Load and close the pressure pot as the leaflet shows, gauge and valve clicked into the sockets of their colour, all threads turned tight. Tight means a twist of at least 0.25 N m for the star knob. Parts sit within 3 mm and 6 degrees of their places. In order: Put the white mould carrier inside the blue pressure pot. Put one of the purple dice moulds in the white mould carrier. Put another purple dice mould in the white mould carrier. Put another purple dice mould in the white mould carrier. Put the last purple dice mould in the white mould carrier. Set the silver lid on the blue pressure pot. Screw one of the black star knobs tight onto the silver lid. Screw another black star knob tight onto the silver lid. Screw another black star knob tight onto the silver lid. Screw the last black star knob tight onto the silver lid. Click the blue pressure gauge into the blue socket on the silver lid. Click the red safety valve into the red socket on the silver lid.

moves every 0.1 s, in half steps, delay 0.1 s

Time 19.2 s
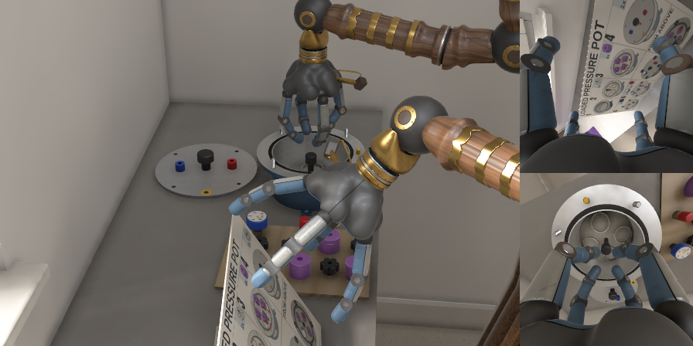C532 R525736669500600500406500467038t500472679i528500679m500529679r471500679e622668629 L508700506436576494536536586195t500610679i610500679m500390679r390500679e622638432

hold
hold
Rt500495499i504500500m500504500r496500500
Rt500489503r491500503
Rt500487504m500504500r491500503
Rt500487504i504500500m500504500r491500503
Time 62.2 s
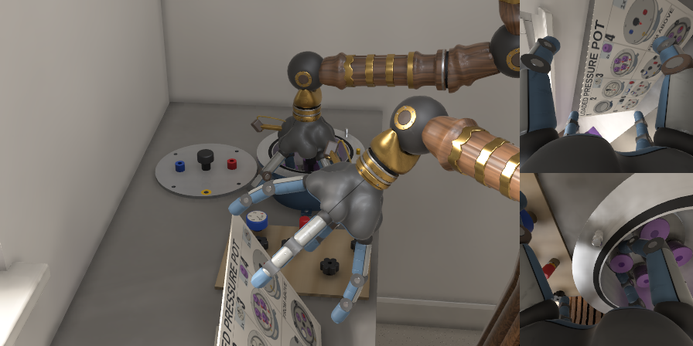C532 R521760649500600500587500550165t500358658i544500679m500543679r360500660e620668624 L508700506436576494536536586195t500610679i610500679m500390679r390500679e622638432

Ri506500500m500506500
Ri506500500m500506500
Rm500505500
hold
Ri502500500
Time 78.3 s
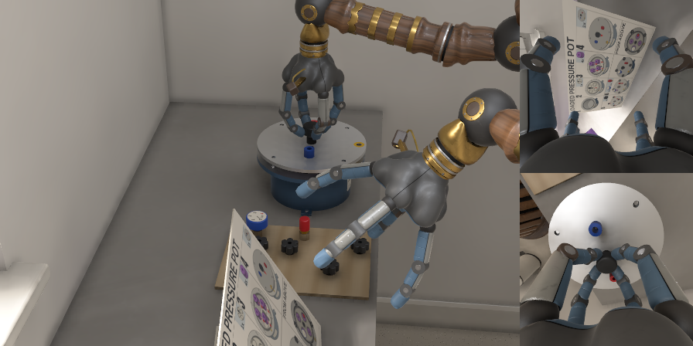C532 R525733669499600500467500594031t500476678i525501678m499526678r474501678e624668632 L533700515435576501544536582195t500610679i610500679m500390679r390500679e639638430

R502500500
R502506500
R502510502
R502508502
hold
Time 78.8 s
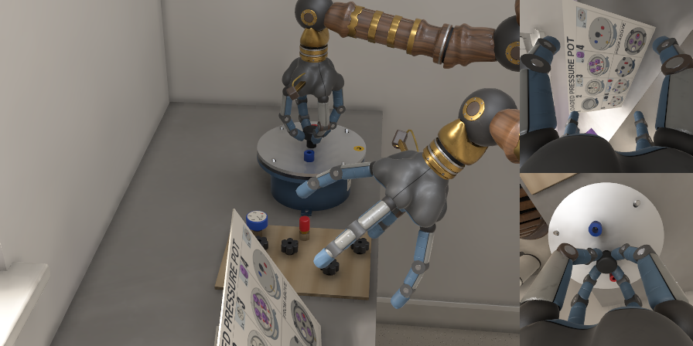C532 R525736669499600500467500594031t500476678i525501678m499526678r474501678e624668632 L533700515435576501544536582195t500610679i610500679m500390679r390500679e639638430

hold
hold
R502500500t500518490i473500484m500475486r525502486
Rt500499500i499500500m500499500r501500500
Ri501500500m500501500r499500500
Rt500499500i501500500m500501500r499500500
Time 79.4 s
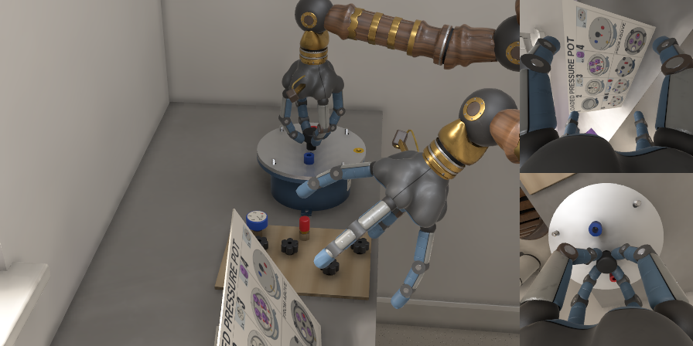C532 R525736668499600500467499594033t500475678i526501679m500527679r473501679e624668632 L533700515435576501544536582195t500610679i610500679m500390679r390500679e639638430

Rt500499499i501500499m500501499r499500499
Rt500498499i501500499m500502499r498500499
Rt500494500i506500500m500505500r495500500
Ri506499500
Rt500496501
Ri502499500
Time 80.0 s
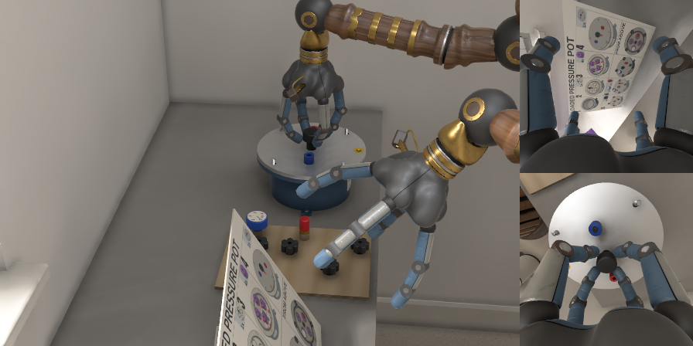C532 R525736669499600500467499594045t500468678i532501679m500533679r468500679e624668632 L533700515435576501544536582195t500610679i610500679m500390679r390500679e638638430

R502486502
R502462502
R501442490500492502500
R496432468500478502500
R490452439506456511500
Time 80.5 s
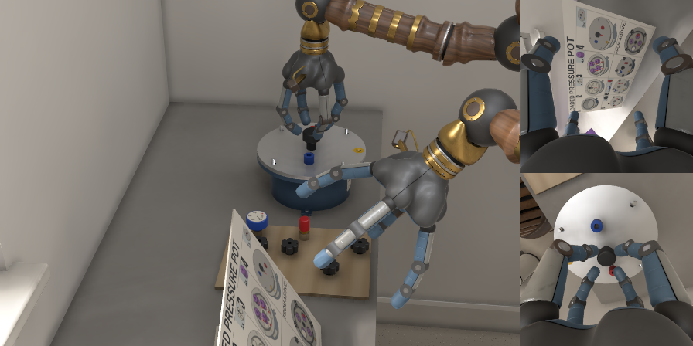C532 R525729668498600500465499594048t500467679i534500679m500534679r467500679e624669631 L533700515435576501544536582195t500610679i610500679m500390679r390500679e638638430

R484496409514432532500
R487528399522426546500
R491534412523436551500
R492534424521446552500
R488536423518444532500
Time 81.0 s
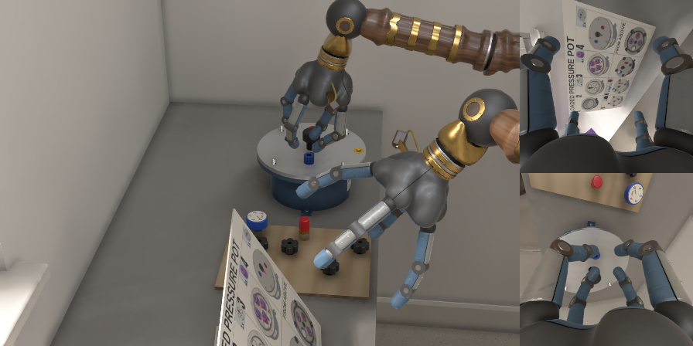C532 R520728647467594506426470560048t500467679i534500679m500534679r467500679e646669626 L533700515435576501544536582195t500610679i610500679m500390679r390500679e638638430

R478542410517432492500
R471546403517428459500
R470542411514434450500
R475536419509440448500
R482534422508442457500
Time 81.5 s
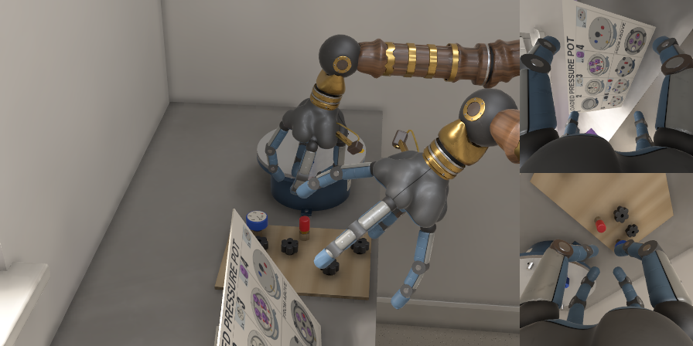C532 R514741620480598499402480497048t500467679i534500679m500534679r467500679e629669626 L532700515436576501544536582195t500610679i610500679m500390679r390500679e638638430

R484536423506442471500
R491540443502456486500
R496540468499476496500
R499530490498490500500
R500512500
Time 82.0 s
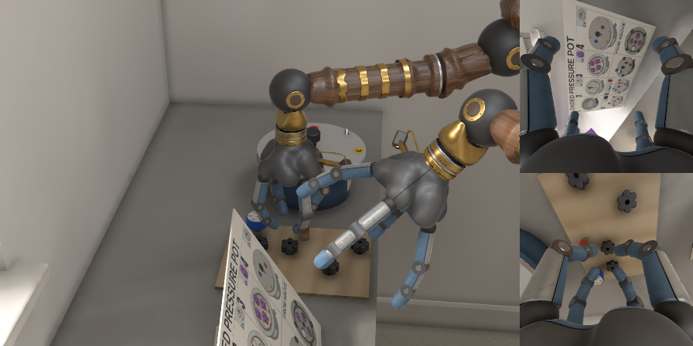C532 R512751605499600501409500459048t500467679i534500679m500534679r467500679e614667623 L533700515435576501544536582195t500610679i610500679m500390679r390500679e639638430

hold
hold
R500498502500500500500
hold
R502502502t500502500i498500500m500498500r502500500
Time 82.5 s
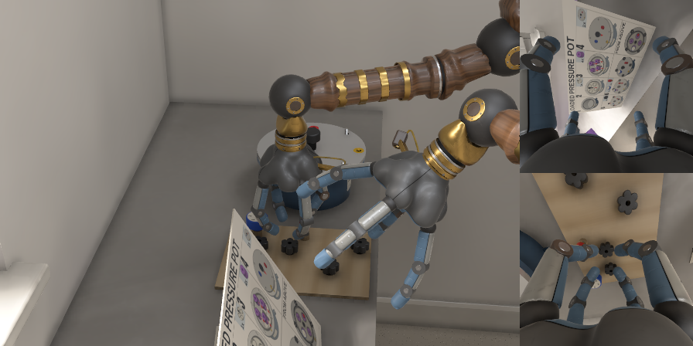C532 R511752605499600500409499458048t500467679i534500679m500534679r467500679e614667623 L533700515435576501544536582195t500610679i610500679m500390679r390500679e639638430

R502518502t500504498i494500497m500493497r507500497
R500532502t500501500i498500500m500498500r501500500
R500542502500500498500t500504499i494500498m500493498r506500498
R500542500t500509497i487500495m500488495r512500495
R502536502t500501500i499500500m500499500r501500500
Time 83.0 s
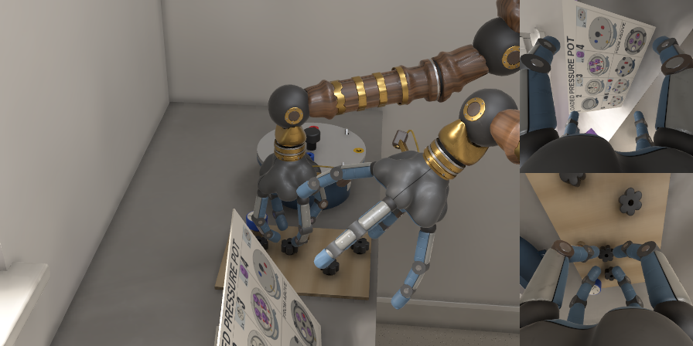C532 R511760605501600500409500458037t500471678i528500677m500528677r472500677e611666623 L533700515435576501544536582195t500610679i610500679m500390679r390500679e639638430

R502526502t500495502i506500503m500506503r494500503
R504514501m500511505r490500504
Rt500495502m500508503
Rt500499501m500502501r498500501
hold
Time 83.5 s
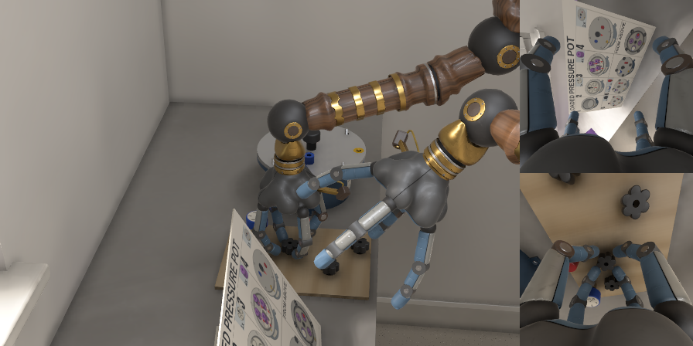C532 R511765605500600500409500458045t500468679i531500679m500532679r469500679e610666623 L533700515435576501544536582195t500610679i610500679m500390679r390500679e639638430

Rt500501500
Rt500502499i499500500m500498499r501500499
Rt500507499i495500500m500494499r506500499
Rt500506500
Rt500505500i495500500m500495500
Rt500500499i495500500m501500500r504500500
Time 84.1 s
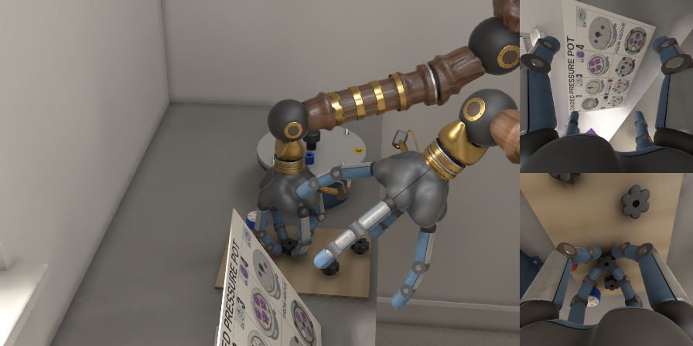C532 R511765605500600500409500458035t500473679i527500679m500528679r473500678e610666623 L533700515435576501544536582195t500610679i610500679m500390679r390500679e639638430

Rt500500499i495500500m500501500r504500501
Ri494500500r504500501
Rt500503499i496500498m500495498r503500498
Rt500508496i488500493m500487494r511500493
Rt500513494i481500489m500480491r518500489
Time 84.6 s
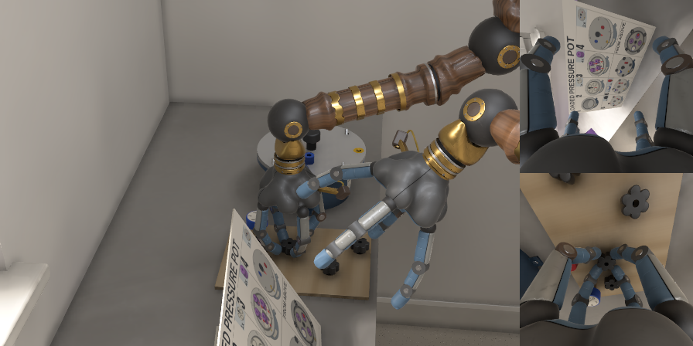C532 R511765605500600500409500458035t500473678i524500680m500528679r475500679e610666623 L533700515435576501544536582195t500610679i610500679m500390679r390500679e639638430

Rt500513494i480500489m500480490r520500489
R500484502t500513494
R501462504i481500489
R502440512500494500500r519499490
R503422526500484500500
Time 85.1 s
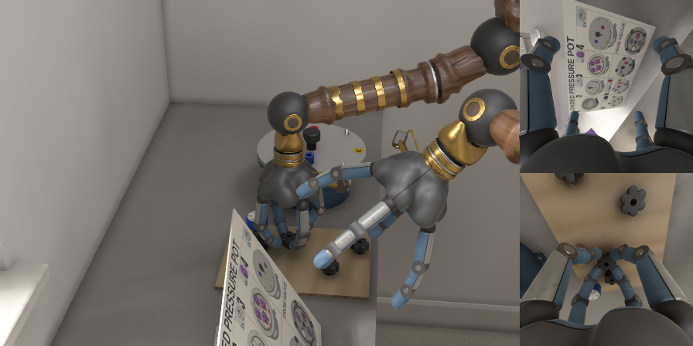C532 R511757606500600500410500456032t500475678i522500678m500526678r476500678e612666623 L533700515435576501544536582195t500610679i610500679m500390679r390500679e639638430

R502418550500470500500
R499422573500456500500
R500434593500444498500
R500448605502436498500
R498460609502434500500
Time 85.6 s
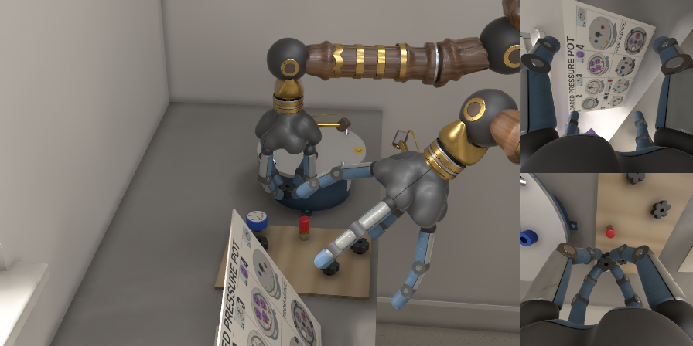C532 R511739623500600500432499426032t500475678i522500678m500526678r476500678e616667626 L533700515435576501544536582195t500610679i610500679m500390679r390500679e639638430

R500468611500432500500
R501474613500432498500
R501474613502432500500
R499474613502430500500
R499474613502430500500
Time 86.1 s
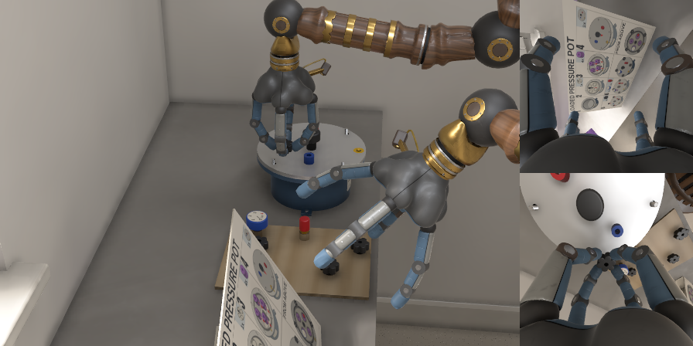C532 R510731657500600499498499400032t500475678i522500678m500526678r476500678e611666633 L533700515435576501544536582195t500610679i610500679m500390679r390500679e639638430

R499476613502430500500
R501476613502430502500
R502486605502434502500
R502506591502444500500
R500522564502460500500i481499490
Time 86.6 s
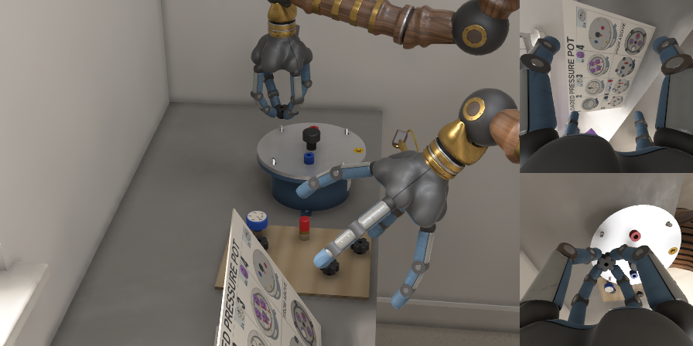C532 R509727684500600500553500415032t500475678i522500678m500526678r476500678e605664641 L533700515435576501544536582195t500610679i610500679m500390679r390500679e639638430

R500534530502480500500
R501528506
R502512498
hold
R504498498500500502500
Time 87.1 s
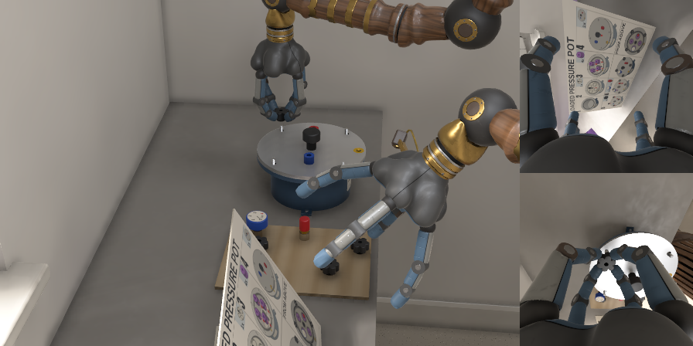C532 R509733690500600500564500423032t500475678i523500678m500526678r476500678e602662644 L533700515435576501544536582195t500610679i610500679m500390679r390500679e639638430

Ri481499489m499482491r519499489
hold
R500502500
R500506500
R502508500
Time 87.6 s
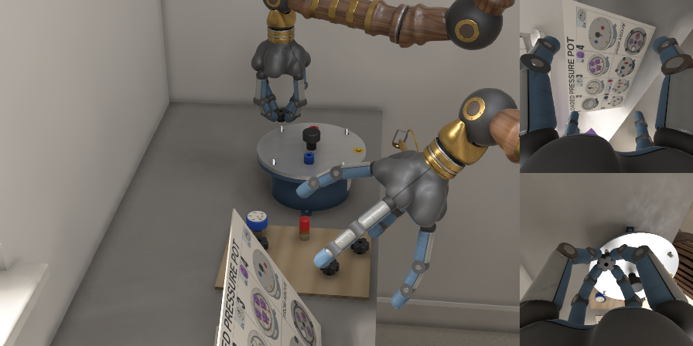C532 R509734690500600500564500423032t500475678i522500678m500526678r476500678e603662644 L533700515435576501544536582195t500610679i610500679m500390679r390500679e639638430

R502508500
R504510499
R502510500
R502510500
R502508500
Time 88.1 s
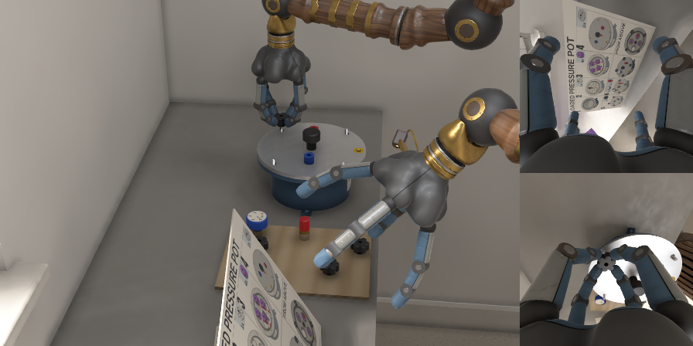C532 R509737690500600500564500423032t500475678i522500678m500526678r476500678e603662644 L533700515435576501544536582195t500610679i610500679m500390679r390500679e639638430

R502508500
R502508500
R502508500
hold
Ri482498490r520498489
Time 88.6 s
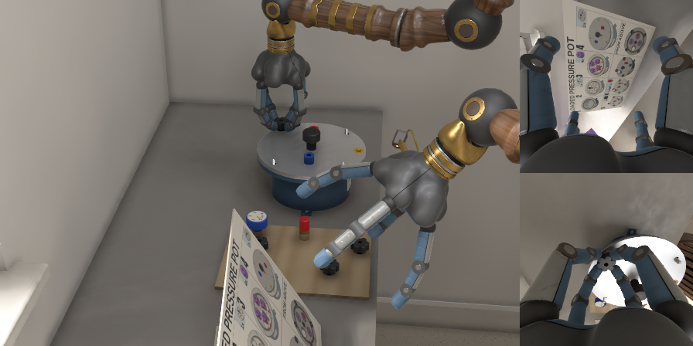C532 R509739690500600500564500423032t500475678i522500678m499526678r476500678e603662644 L533700515435576501544536582195t500610679i610500679m500390679r390500679e639638430

hold
hold
R502498502500522500500
R502498500500548500500
R502498500500570500500
R504498499500586500500
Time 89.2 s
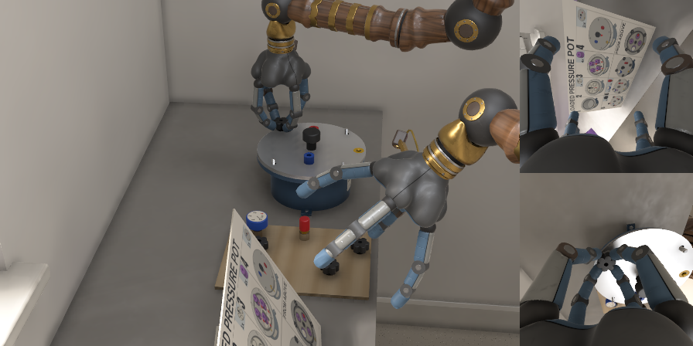C532 R509739690500600500536500407032t500475678i522499678m500526678r476500678e602662643 L533700515435576501544536582195t500610679i610500679m500390679r390500679e639638430

R504498499500594500500
R504498499498598500500
R502498498498598500500
R502498498500598500500
R502498498500598500500
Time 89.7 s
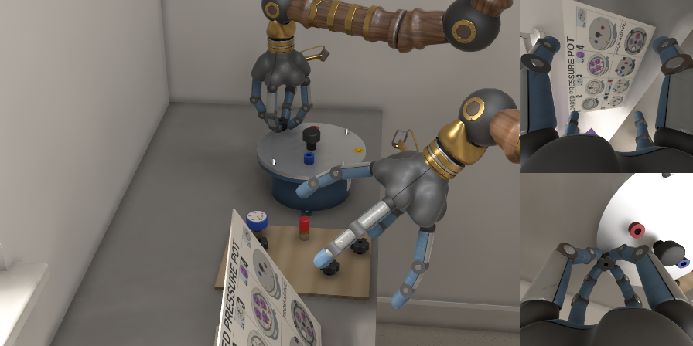C532 R509739690500600500455500410032t500474678i522499678m500526678r476500678e601662642 L533700515435576501544536582195t500610679i610500679m500390679r390500679e639638430

R502500498500598500500
R502500498500598500500
R502498498500596500500
R502498498500596500500
R502498498500598502500
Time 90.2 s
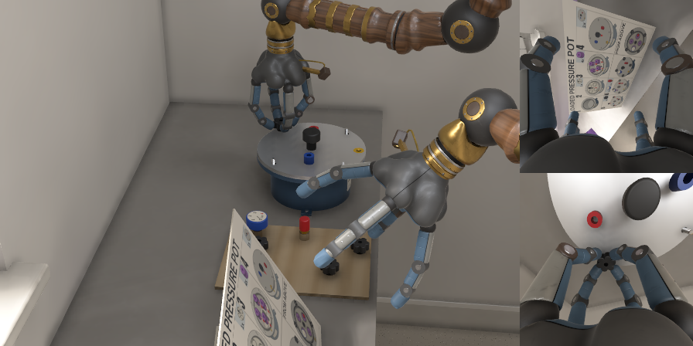C532 R509739690500600500402500482032t500474678i522499678m500526678r476500678e600662639 L533700515435576501544536582195t500610679i610500679m500390679r390500679e639638430

R500498498500598502500
R500498498500598500500
R500498498500598500500
R500498500500598502500
R500498500500598502500
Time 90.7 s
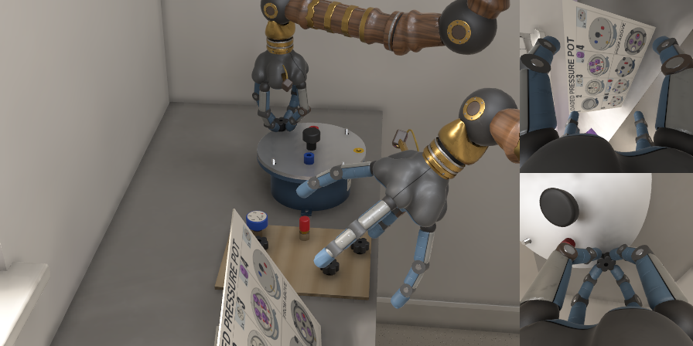C532 R509739690500600500428500569032t500475678i522499678m499526678r476500678e598661637 L533700515435576501544537582195t500610679i610500679m500390679r390500679e639638430

R500498500500596500500
R500498500500596500500
R500498500500598502500
R500498500500598502500
R500498500500598500500
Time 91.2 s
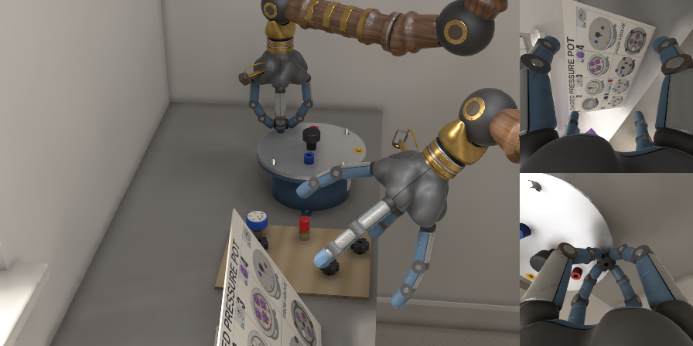C532 R508739690500600500512500599032t500475678i522499678m500526678r476500678e597661634 L533700515435576501544536582195t500610679i610500679m500390679r390500679e639638430

R500498500500598500500
R500498502500598500500t499513493i482497490m499483492r521497488
R500498502500598500500
R500498502500598500500
R500498502500596500500
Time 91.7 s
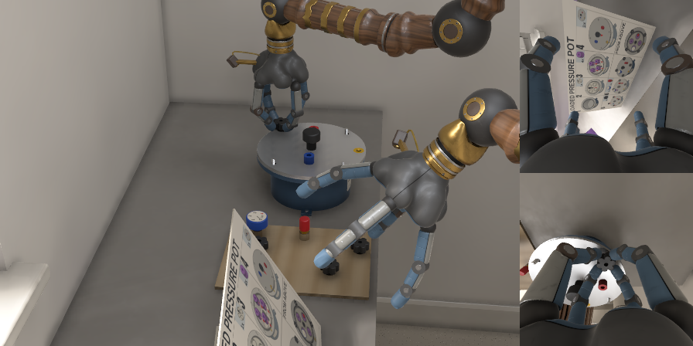C532 R509739690500600500592500540032t500475678i522499678m499526678r476500678e594660631 L533700515435576501544536582195t500610679i610500679m500390679r390500679e639638430

R502498500500598500500
R502498502502600500500
R502498502502588500500
R502498502500558500500
R502498502500528500500
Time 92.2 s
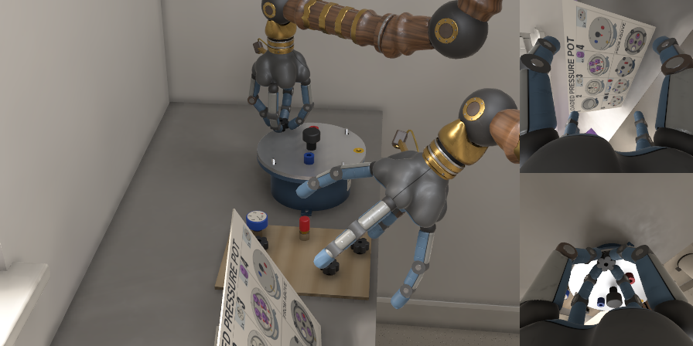C532 R509740690500600500592500462032t500474678i522499678m500526678r476500678e591659627 L533700515435576501544536582195t500610679i610500679m500390679r390500679e639638430

R500498502500510500500
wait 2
R502498500
hold
Rt499513494i483498491
hold
Rt499509496i488498494m499488495r515498492
Rt500503499i496500499m500497499r505499498
R502500502500498500500t500499500i501500500m500501500r499500500
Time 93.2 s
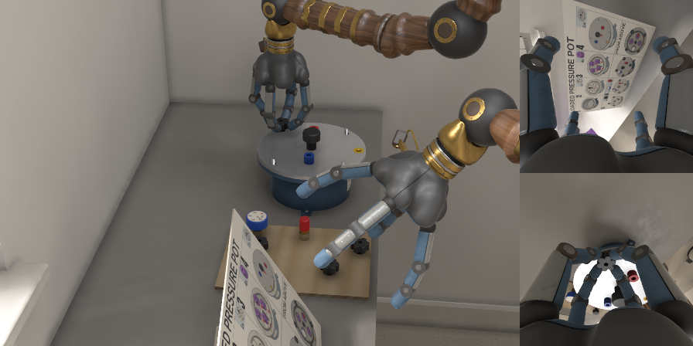C532 R509739690500600500591500458032t500474678i523499678m500526678r476500678e591659627 L533700515435576501544536582195t500610679i610500679m500390679r390500679e639638430

R502500502500496500500m500501500r499500500
R502500502500492500500t500498499i502500499m500501499r498500499
R502500502500476500500t500498499i502499499m500502499r498500499
R502500500500456500500t500496500i504499500m500503500r497500500
R502498498500432500500t500498500i503500500
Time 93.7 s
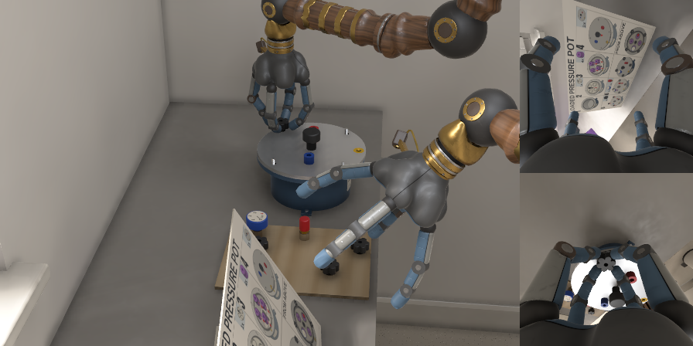C532 R509740690500600500596500471038t500471678i525499678m499529678r472499678e592659628 L533700515435576501544536582195t500610679i610500679m500390679r390500679e639638430

R502498500500412500500m500501500
R502498500500404500500t500501500
R502498498498404500500
R502498500498402500500i502500500r499500499
R502500500500402502500t500499501i504500501m500501501r498500500
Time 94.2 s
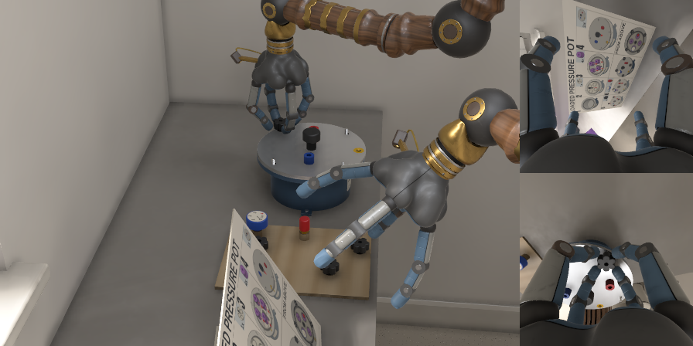C532 R509739690500600500589500545041t500470678i528499678m499530678r471500679e594660631 L533700515435576501544536582195t500610679i610500679m500390679r390500679e639638430

R502500500500402502500
R502498500500404500500
R504498499500404500500t500499500
R504498499500402500500m501500500
R502498500500402500500
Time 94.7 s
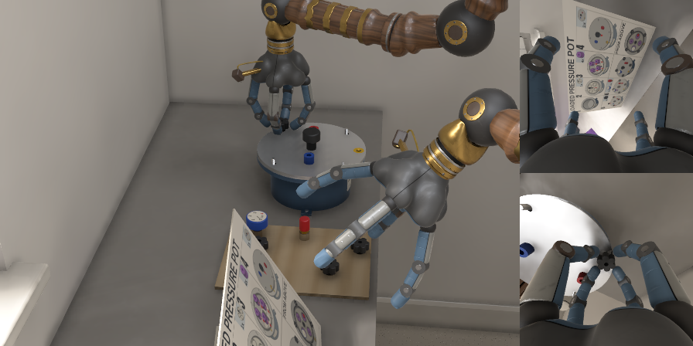C532 R509740690500600500508500600043t500469679i531499679m499532679r469500678e598661635 L533700515435576501544536582195t500610679i610500679m500390679r390500679e639638430

R500498502500402500500
R502500502500404500500
R502498500500404500500
R502498500500402500500
R502498500500402500500
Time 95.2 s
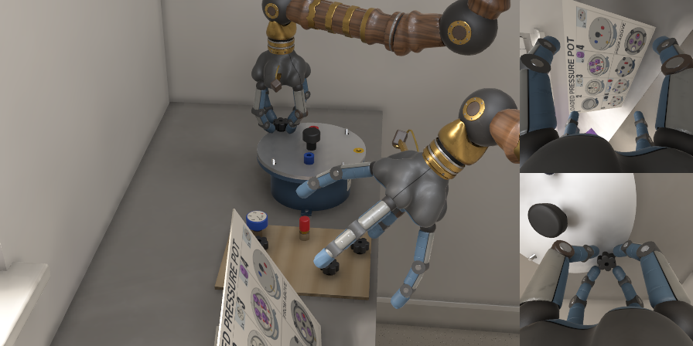C532 R509739690500600500424499566043t500468679i531499679m500532679r469500678e599662637 L533700515435576501544536582195t500610679i610500679m500390679r390500679e639638430

R502500500500402500500
R502498500500404500500
R502498500500404500500
R502498500500402500500
R502500500500402500500
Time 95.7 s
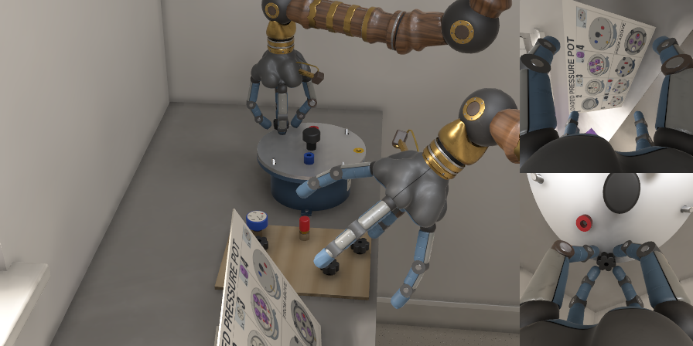C532 R509739690500600500402500478044t500468679i531499679m500532679r469500678e601662640 L533700515435576501544536582195t500610679i610500679m500390679r390500679e639638430

R502498500500402500500
R502498500500404500500
R502498502500404500500
R502498500500402500500
R502498500500402502500
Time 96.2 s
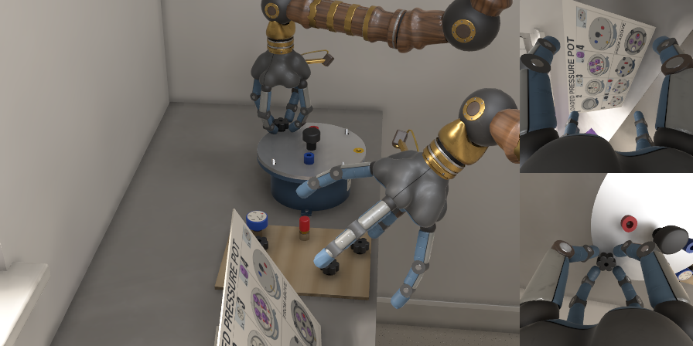C532 R509740690500600500460500409044t500468679i531499679m500532679r469500678e601662643 L533700515435576501544536582195t500610679i610500679m500390679r390500679e639638430

R502498500500402502500
R502498500500404500500
R502498500502404500500
R502498500500408502500
R502498500500422500500
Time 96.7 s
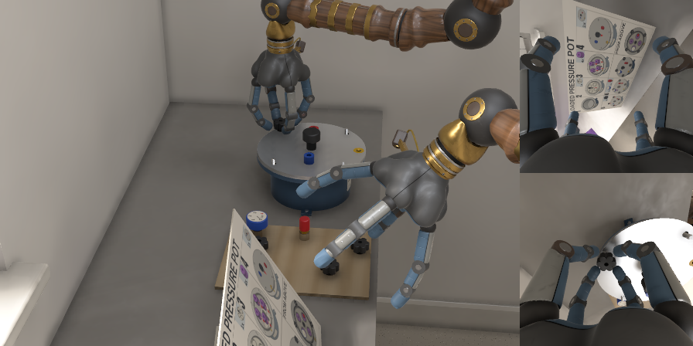C532 R509740690500600500541500409044t500468679i531499679m500532679r469500678e602662644 L533700515435576501544536582195t500610679i610500679m500390679r390500679e639638430

R502498500500444500500
R502498500500472500500
hold
hold
Rt500504500i496501500m500496500r503500500
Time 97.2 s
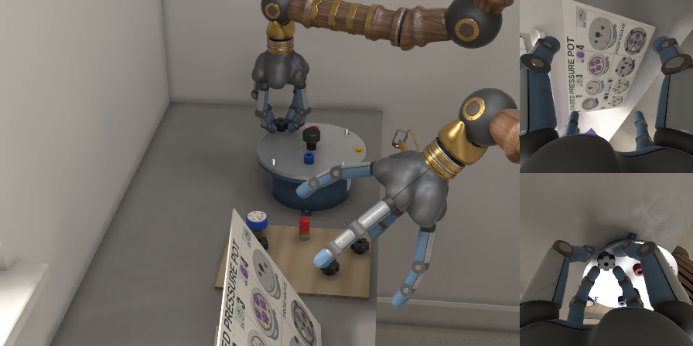C532 R509739690500600500576500435044t500468679i531499679m500532679r469500678e603662645 L533700515435576501544536582195t500610679i610500679m500390679r390500679e639638430

R502500500500504502500t500505500i495501500m500495500r504500500
R502500500500506502500i495500500m500495500
R502498500500510500500t500505500i494500500m500494500r504500500
R502498500500522500500t500505500i494500500m500494500r504500500
R502498500500538500500t500501500i498500499m500498499r501500500
